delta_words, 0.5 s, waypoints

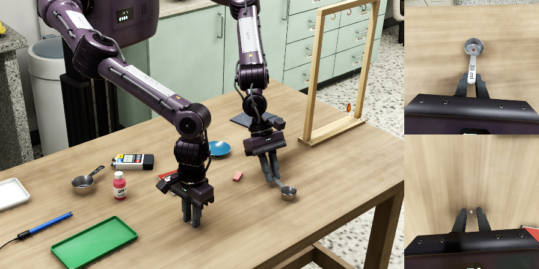R -20 910 1142, 0 100 1, -71 -1 70, 22. L 204 896 1319, 25 87 -43, -87 0 -49, 16. Base. Camera 922, 0 50 87, 100 -1 0

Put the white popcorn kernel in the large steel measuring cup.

R left 1 up 5 away 1 tipaway 0 close 16 L right 0 close 7 B500500500
